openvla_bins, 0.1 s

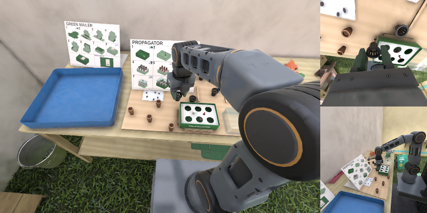R 78 -56 578, 0 59 81, 95 -25 18, 35. Base. Camera 553, 0 -59 -81

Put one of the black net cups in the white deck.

134 136 121 128 136 139 91 128 128 128
